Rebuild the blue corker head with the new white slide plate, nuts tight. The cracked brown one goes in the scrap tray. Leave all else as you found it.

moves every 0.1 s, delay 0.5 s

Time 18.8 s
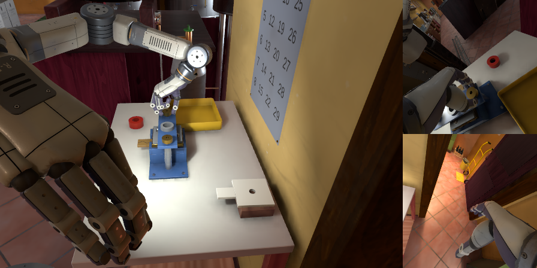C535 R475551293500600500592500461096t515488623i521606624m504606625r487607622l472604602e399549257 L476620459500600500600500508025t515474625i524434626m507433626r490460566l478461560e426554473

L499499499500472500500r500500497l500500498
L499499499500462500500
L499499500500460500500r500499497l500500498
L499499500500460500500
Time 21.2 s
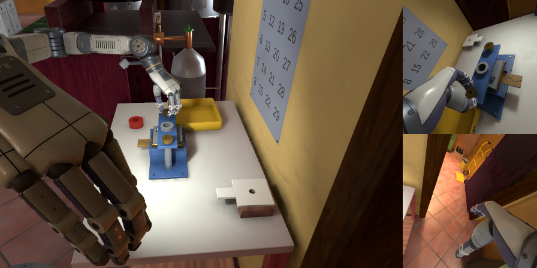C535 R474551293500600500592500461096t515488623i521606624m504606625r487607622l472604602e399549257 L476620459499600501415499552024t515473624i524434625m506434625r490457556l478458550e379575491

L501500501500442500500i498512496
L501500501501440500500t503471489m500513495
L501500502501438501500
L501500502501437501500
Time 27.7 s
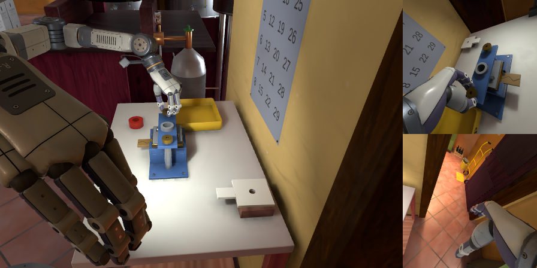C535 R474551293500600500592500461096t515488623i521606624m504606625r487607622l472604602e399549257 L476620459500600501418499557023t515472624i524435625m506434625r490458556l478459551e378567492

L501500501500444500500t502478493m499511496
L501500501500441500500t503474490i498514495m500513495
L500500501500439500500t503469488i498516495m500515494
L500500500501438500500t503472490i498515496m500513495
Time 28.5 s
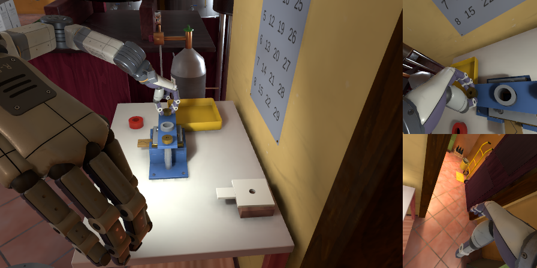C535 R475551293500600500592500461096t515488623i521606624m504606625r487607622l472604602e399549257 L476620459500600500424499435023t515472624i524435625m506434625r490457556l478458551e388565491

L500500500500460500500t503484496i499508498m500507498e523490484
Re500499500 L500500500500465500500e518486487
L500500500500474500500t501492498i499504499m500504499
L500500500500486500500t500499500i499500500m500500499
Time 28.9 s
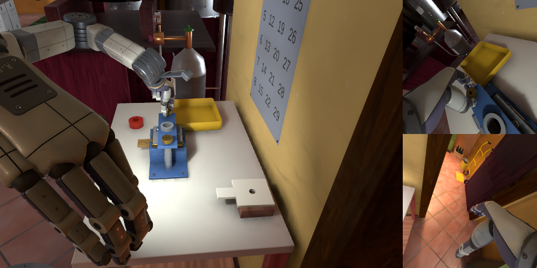C535 R475551293500600500592500461096t515488623i521606624m504606625r487607622l472604602e399549258 L476620459501600500496500400022t514472624i524436625m506434625r490457556l478458551e410562484

L500501500500510500500t500502500i500498500m500498500
L500501500500536500500t500504500i500496500m500496500
L500500500500554500500t501507500i500493500m500493500r500502502l500501502
L499499500500561500500m500495500r500501504l500501503
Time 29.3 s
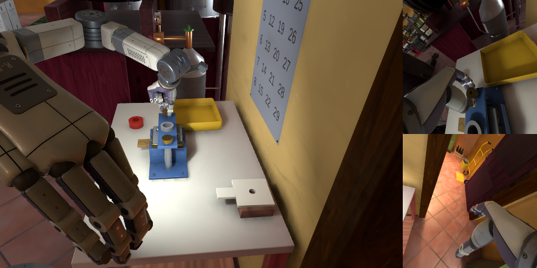C535 R475551293500600500592500461096t515488623i521606624m504606625r487607622l472604602e399548257 L476619459500600500551500414023t514473624i524436625m506434625r490457556l478458551e420558478

L499499500500561500500t501503500m500498500r500502507l501502506e454521523
L499501500500562500500r500501506l501501504
L500501500500562500500t500499500r500500504e441531521
L500500500500562500500r500500502l500500502
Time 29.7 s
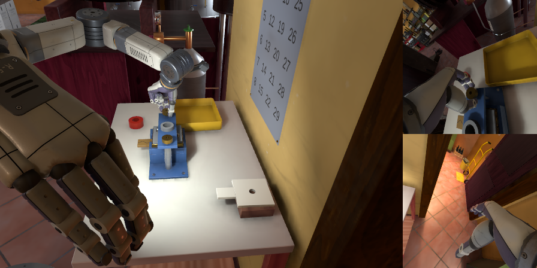C535 R475551293500600500592500461096t515488623i521606624m504606625r487607622l472604602e399549257 L476620459500600500546500411028t514475624i524433626m506431625r490457556l478458551e420558478

L500500500499561500500r500500502
L500500501499560500500l500500502e449518507
L500500501499557499500r500500502e460502505
L500500501499554499500r500501501l501500501e472484505
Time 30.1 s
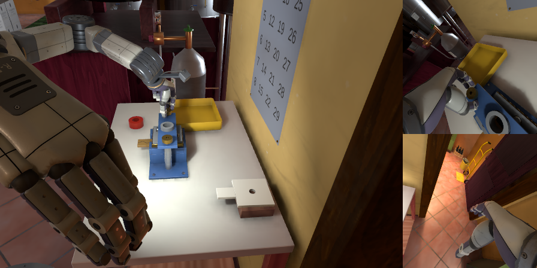C535 R475551293500600500592500461096t515488623i521606624m504606625r487607622l472604602e399549257 L476620459499600500468500405038t515480624i524427626m506427625r490459562l478460556e403565487

L500500501499550499500e487471504
L500499501499547499500e496473503
L501499500499545500500l500501501
L501500500499545500500
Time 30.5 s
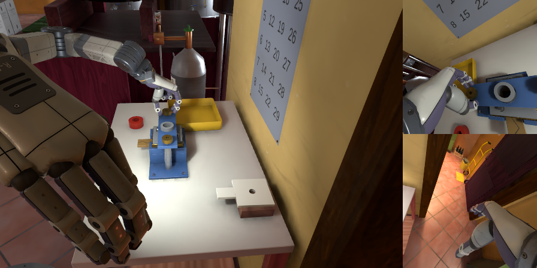C535 R474551293500600500592500461096t515488623i521606624m504606625r487607622l472604602e399549257 L476620458498600500409499458038t515479624i524427626m506427625r490459565l478460558e382574491

L502500500499548500500e523507497
L501501500499552500500
L500500500500557500500
L500500500500560500500
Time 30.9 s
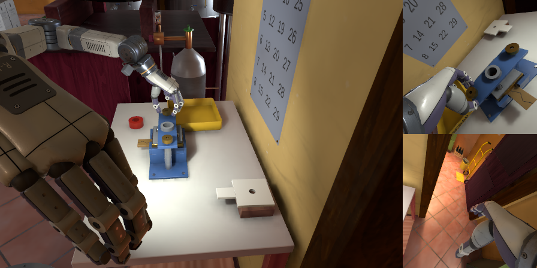C535 R475551293500600500592500461096t515488623i521606624m504606625r487607622l472604602e399549257 L476620459500600501403499525037t515479624i524427626m506427625r490460566l479460559e375567492

L500500499500561500500
L501500499500562500500
L500500500500562500500
L500500500500562501500
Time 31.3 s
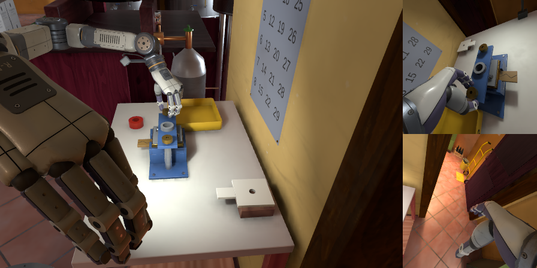C535 R475551293500600500592500461096t515488623i521606624m504606625r487607622l472604602e399549257 L476620459500600500436500577037t515479624i524427626m506427625r490460566l479461560e383567491

L500501500501563501500
Re500499500 L500501500501563500500e538490475
L500501500501562500500
L500499501501559500500t500495500i500506500m500505500
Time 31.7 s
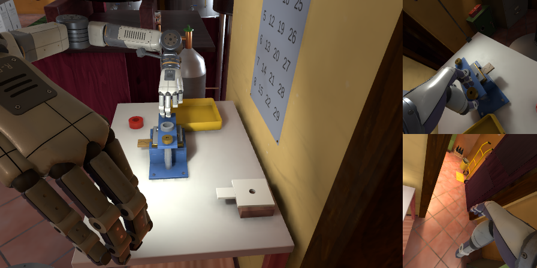C535 R475551293500600500592500461096t515488623i521606624m504606625r487607622l472604602e399549257 L476620459500600500510500600037t515479624i524427626m506427625r490460566l479461560e402564487

L499500500502542501500
L500500500501521501500t500495500i499506500m500505500
L500501501t500496500i499506500m500505500
Lt500496500i500502500m500505500
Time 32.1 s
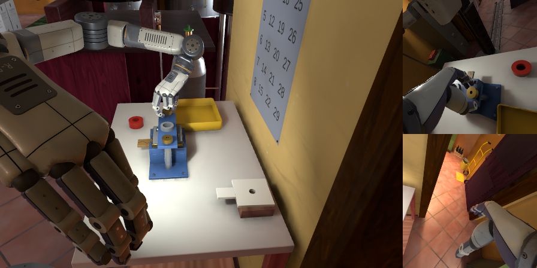C535 R475551293500600500592500461096t515488623i521606624m504606625r487607622l472604602e399549257 L476620459500600499579500561037t515479624i524427626m506427625r490460566l479461560e420560478

Lt500495499i500504499m500502499
Lt502480494i499511496m500508496r500499498l500499498
Lt504468487i498517494m499514493r500500497l501500497
Lt504467486i497518493m499515493l501499497
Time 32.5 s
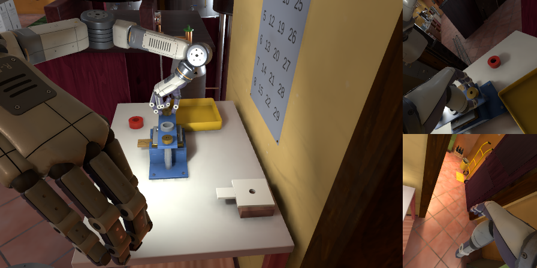C535 R475551293500600500592500461096t515488623i521606624m504606625r487607622l472604602e399548257 L476619458500600500600500508028t515475624i524432626m506432625r490460566l479461560e425558474

L500500501500498500500t504465485i497520493m499516493r500500497l501499497
L500500501500480499500t505466486r500500497
L499500500500458499500t505468486m500515494l500500498
L499500500500442500500t505470488i497518494m500513495r500500497l500500498
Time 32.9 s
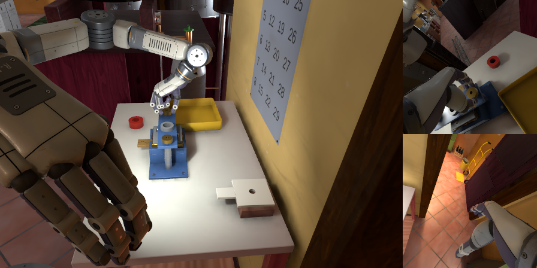C535 R475551293500600500592500461096t515488623i521606624m504606625r487607622l472604602e399548257 L476619459500600500600501508023t515472624i524434625m506434625r490460565l478461559e425559474

L500500500500438500500t505473490i497516495m501511496l500500498
L500500500500438500500t505475491i497515495m501510496r500499497l500499498
L500500500500438499500t505477492i497514496m500509497l500499498
Re500499500 L500500500499437499500t505479493i497513496e449513526
